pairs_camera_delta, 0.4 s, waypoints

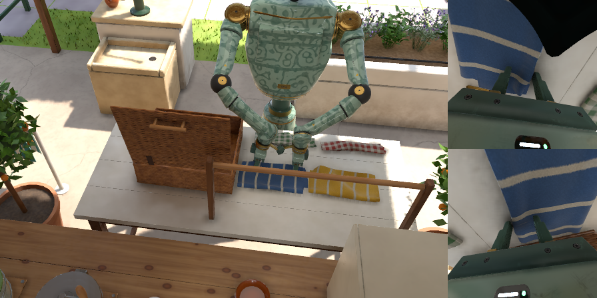R 147 70 1928, -20 70 68, -13 67 -73, 45. L 326 92 1908, -5 74 67, 12 -67 74, 45. Base. Camera 1474, 0 -68 -73

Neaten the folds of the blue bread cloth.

R: position x=-1 y=+2 z=+2 rotation rx=-0.5 ry=+0.0 rz=+0.0 grip=-5 | L: position x=+0 y=+2 z=+2 rotation rx=-0.2 ry=-0.3 rz=+0.3 grip=-5 | base forward=+0 left=+0 turn_left=+0.0
